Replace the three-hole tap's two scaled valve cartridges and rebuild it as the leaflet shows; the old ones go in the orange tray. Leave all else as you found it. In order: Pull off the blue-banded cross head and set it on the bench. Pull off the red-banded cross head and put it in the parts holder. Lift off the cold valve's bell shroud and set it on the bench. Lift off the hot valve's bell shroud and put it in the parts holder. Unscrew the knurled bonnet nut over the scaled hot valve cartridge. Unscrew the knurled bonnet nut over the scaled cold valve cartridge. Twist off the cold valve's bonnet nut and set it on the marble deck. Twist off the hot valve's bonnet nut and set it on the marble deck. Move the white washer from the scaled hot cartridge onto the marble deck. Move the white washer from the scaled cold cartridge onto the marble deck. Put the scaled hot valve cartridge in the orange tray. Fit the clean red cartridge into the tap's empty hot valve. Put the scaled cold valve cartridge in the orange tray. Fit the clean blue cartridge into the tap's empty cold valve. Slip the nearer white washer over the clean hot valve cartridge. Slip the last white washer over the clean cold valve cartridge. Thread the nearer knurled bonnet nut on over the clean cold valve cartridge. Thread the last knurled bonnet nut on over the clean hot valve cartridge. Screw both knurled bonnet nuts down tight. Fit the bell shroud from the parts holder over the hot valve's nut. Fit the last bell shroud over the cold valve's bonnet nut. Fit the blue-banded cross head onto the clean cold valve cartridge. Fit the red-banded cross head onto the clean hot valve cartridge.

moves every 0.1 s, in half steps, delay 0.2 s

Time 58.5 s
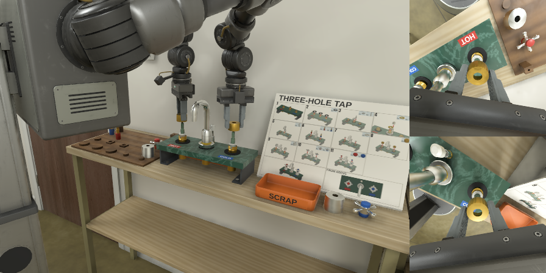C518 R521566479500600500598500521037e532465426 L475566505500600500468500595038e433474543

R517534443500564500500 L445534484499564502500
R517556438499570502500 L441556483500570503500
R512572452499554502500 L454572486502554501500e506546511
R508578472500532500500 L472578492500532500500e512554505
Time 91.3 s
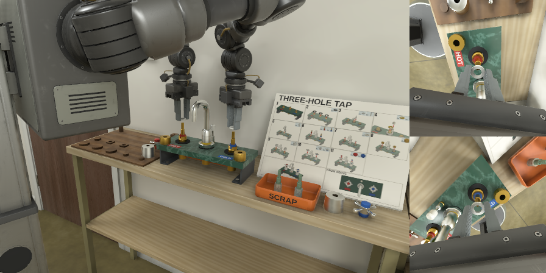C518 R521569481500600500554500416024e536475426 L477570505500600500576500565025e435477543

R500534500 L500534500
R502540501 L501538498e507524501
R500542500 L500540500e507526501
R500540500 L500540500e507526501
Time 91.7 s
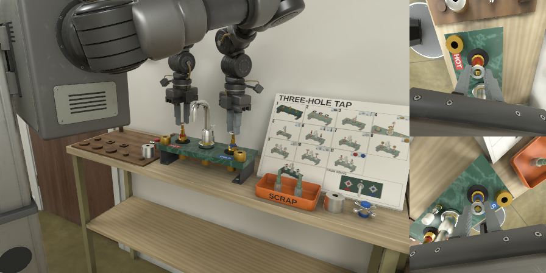C518 R521576481500600500554500416024e536480427 L477576506500600500576500565025e436482543

R500532500 L500534500e506522500
R498524499 L500526500
R500512500 L500512500
R500504500
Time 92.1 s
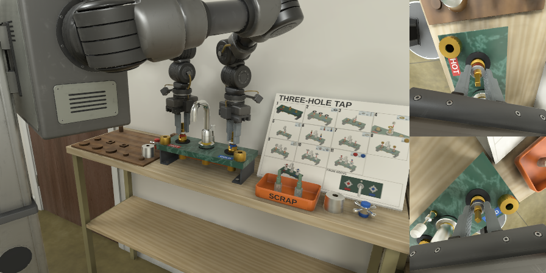C518 R521583481500600500554500416024e536485429 L477583506500600500576500565025e437487543

hold
hold
R500502500499500502519 L500502500500500500518
hold
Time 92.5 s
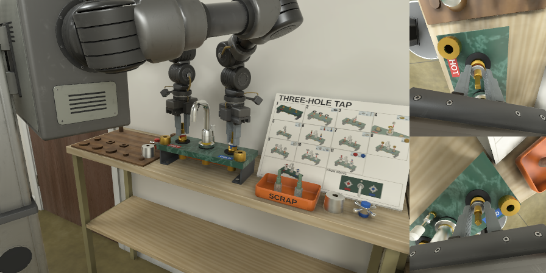C518 R521583481501600500554500416024e536485429 L477583506500600500576500565025e437487543

hold
hold
R498496499 L500496500
R498482499 L498482499
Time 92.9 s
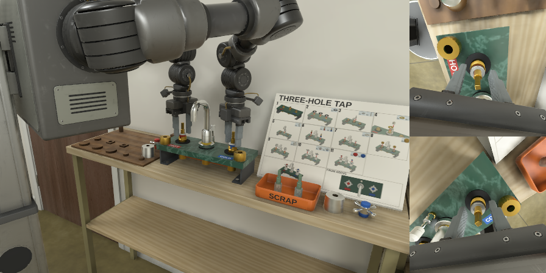C518 R521584481500600500554500416043e536486429 L477584506500600500576500565043e437487543

R500464500 L498464499
R501440498 L498442499
R500426494500496500508 L496426499500498500508
R504436480500486500500 L480436496500488500500
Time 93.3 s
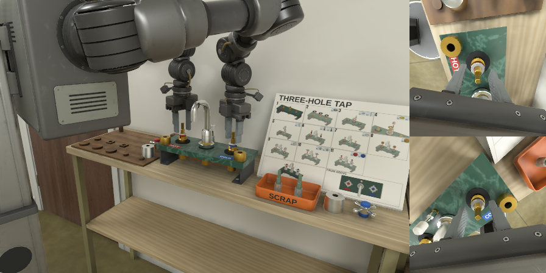C518 R521577481500600500554500416043e536481427 L477577506500600500576500565043e436482543

R509460463500474500500 L461460490500474500500e478454504
R516496442500458500500 L442498484499462502500e479472509
R520524428500450500500 L432524481499454502500e484498512
R516548442500460500500 L443546483499464502500
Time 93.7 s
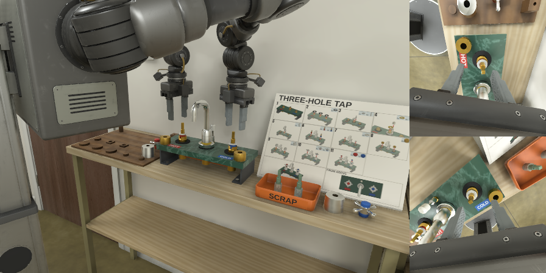C518 R523568474500600500568500427051e539474420 L469568504501600500564499577051e432474544

R510554467499476502500 L467552490500478500500
R505546488499490502500 L486546498
R501530498500498500500 L497532500
R498516499 L500516500
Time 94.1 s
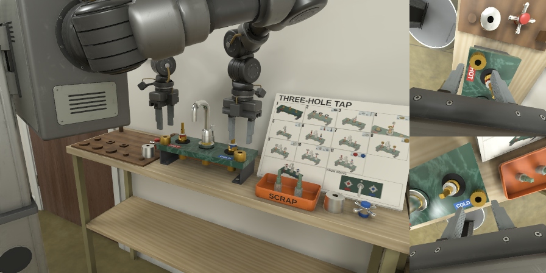C518 R525578465500600500581500442051e543479414 L461578501500600500549500587051e432481547

hold
hold
hold
R500510503e498500506 L499512502
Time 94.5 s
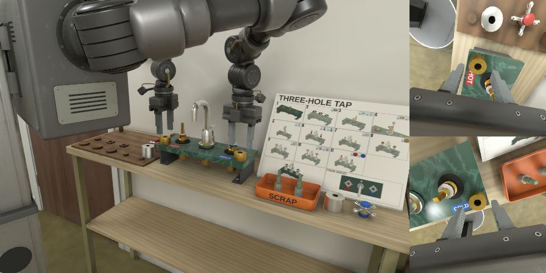C518 R525580465500600500581500442051e543480415 L461580501500600500549500587051e432482547

R502522504 L499524502
R500536503 L500536500
R500542500 L500542500
R501536498 L500534500
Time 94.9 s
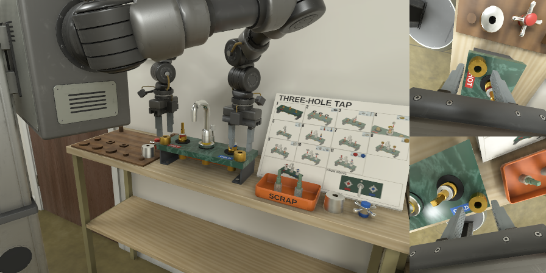C518 R525584465500600500581500442051e543483416 L461584502500600500549500587051e433486547

R501522498 L500522500
R500510500
L498502499
hold
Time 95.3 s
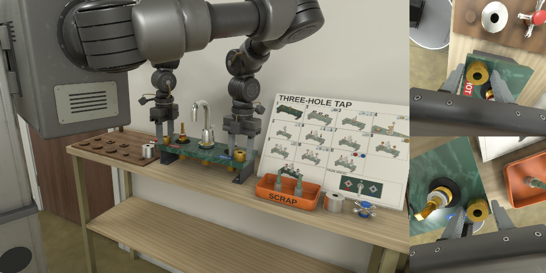C518 R525589465500600500581500442051e544487417 L461590502500600500549500587051e434491547

R500498500500500500460 L500500500500500500460
R500498500500500500460 L500500500500500500460
R500498500500500500460 L500500500500500500460
R500500500500500500461 L500500500500500500460
L500500500500500500490
